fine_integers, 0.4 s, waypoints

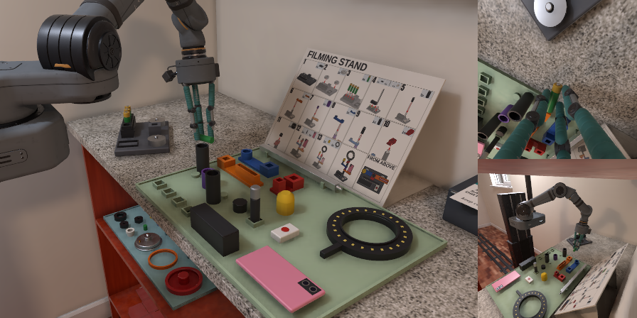R 541 138 948, -4 -21 -98, 30 93 -21, 27. Camera -2 -810 1386, 52 74 -43, 82 -57 -1
54071,13827,94785,-4721,-30759,3387,2703

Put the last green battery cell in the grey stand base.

51534,14058,94969,2370,-29758,5915,1993
